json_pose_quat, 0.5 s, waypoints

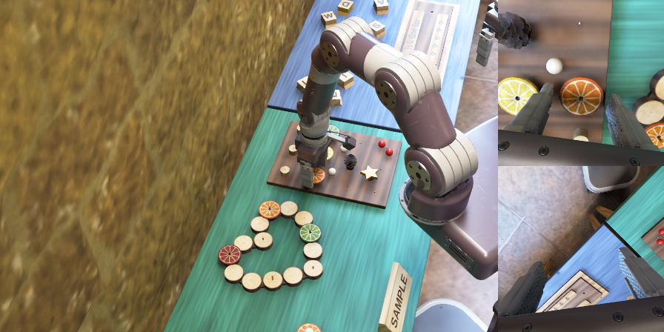R 313 -271 278, 0 0 -100, 0 100 0, 94. L 432 192 46, -1 0 -100, -44 90 0, 69. Base. Camera -465 890 1376, 57 -33 -75, -56 -83 -7
{"right": {"position": [0.313, -0.271, 0.278], "rotation": [0.001, 0.000, -1.000, 0.000], "gripper": 0.094}, "left": {"position": [0.432, 0.192, 0.046], "rotation": [0.005, 0.228, -0.974, 0.001], "gripper": 0.069}, "base": [0.000, 0.000, 0.000]}

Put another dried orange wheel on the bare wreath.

{"left": {"position": [0.432, 0.192, 0.044], "rotation": [0.006, 0.230, -0.973, 0.001]}}
